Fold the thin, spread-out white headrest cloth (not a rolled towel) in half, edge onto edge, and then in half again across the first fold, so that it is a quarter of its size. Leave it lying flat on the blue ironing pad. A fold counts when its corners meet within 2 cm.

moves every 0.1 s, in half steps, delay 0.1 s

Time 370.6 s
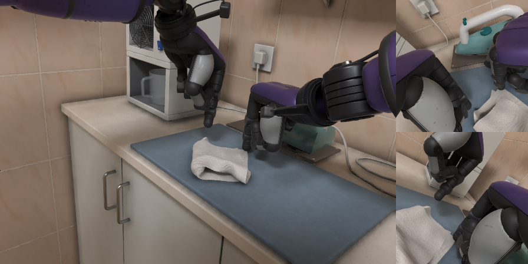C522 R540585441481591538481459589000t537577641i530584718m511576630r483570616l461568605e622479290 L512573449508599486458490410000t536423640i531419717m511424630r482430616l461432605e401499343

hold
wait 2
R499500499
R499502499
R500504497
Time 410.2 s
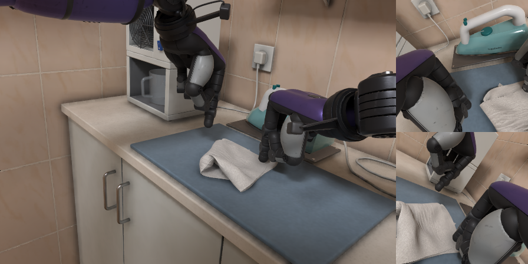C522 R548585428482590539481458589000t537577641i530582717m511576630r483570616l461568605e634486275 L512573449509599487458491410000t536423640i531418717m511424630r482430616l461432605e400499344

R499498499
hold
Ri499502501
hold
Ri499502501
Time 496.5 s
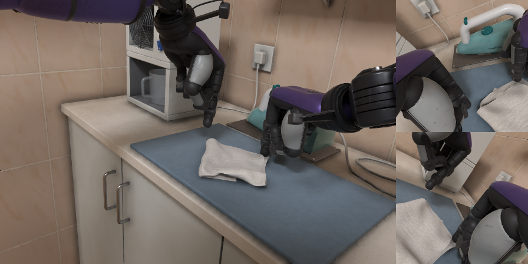C522 R551586438481591538481459589000t537577641i531578716m511576630r483570616l461568605e627480283 L511573450508599486458490410000t536423640i530416718m511424630r482430616l461432605e402500343

Ri500497499
Ri501495499
Ri501493497
R503502497i500498499 L496496490501500499500
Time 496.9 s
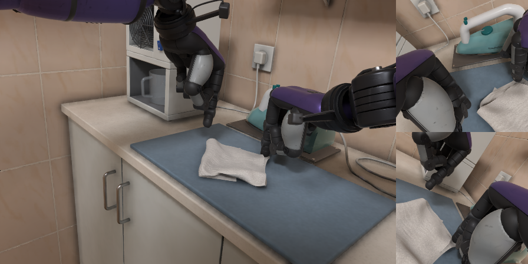C522 R551586438481591538481459589000t537577641i531577716m511576630r483570616l461568605e627480283 L511573450508599486458490410000t536423640i530416718m511424630r482430616l461432605e402500343

R503494497 L496494487506502497500
R503484494 L493494482508504497500
R501474496i500501500 L493494479510506496500
R503470494i499505502 L495494479511508494500
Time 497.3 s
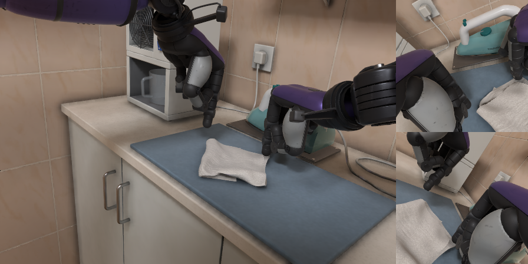C522 R551584438481591538481459589000t537577641i532576715m511576630r483570616l461568605e627479282 L511573449509599491456495410000t536423640i530416718m511424630r482430616l461432605e394499346

R504474493i499506503 L495492476515510493500
R504474490 L493494473518512490500
R503478483i499503501 L493494473518516487500e430538518
R498478479 L493498476520518486500e431556517
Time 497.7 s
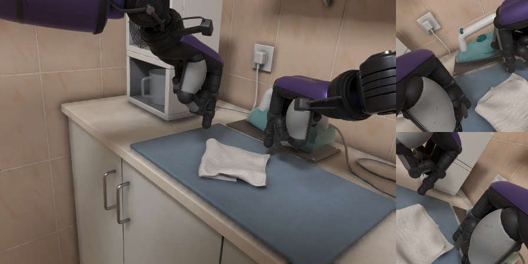C522 R552579436481591538481459589000t537577641i531582717m511576630r483570616l461568605e627474280 L510572445515599505450512414000t536423640i530416718m511424630r482430616l461432605e376497352

R497484475 L494500477520518486500e435560512
R497486472i500501500 L491502478520518486500
R492486465 L491502478518520484500
R489484459 L491502475517520486500
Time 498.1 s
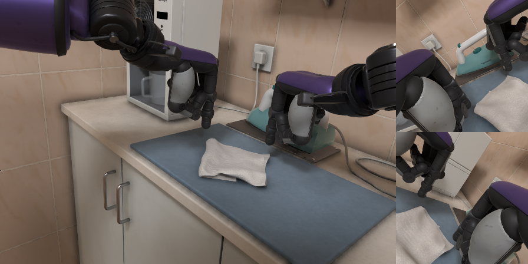C522 R551575431482590538481458589000t537577641i530582717m511576630r483570616l461568605e629472276 L510571442527594520441532426000t536423640i530416718m511424630r482430616l461432605e357504355

R484488445 L491506466517518486500
R479492430497498500500 L494506455515516487500
R469496420 L496508441508510491500
R462498416i499503501e500490492 L499508429
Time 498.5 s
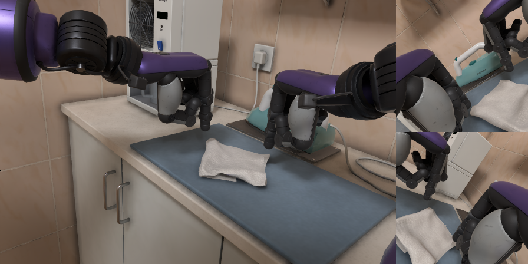C522 R547573418482590539482458589000t537577641i531581717m511576630r483570616l461568605e633471268 L509571435538587530437548439000t536423640i530416718m511424630r482430616l461432605e343515355

R461502423 L503510428
R464502434 L505510435
R469504448 L506510448
R478504462 L504510462
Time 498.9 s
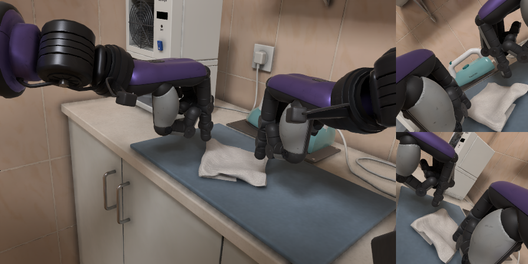C522 R540573403482590540482457589000t537577641i530582717m511576630r483570616l461568605e637473260 L509572421540587530438550439000t536423640i530416718m511424630r482430616l461432605e338522354

R487500479 L501506479
hold
hold
R501500499
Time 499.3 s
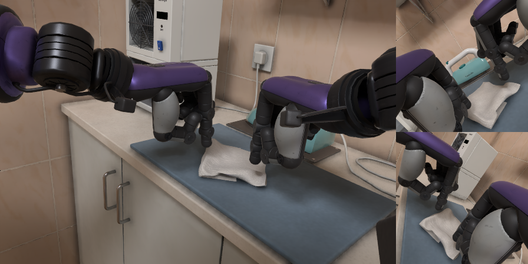C522 R537573399482591538481459589000t537577641i530582717m511576630r483570616l461568605e637473259 L509573417539587529437548439000t536423640i530416718m511424630r482430616l461432605e338523354

hold
hold
hold
L501500496
hold
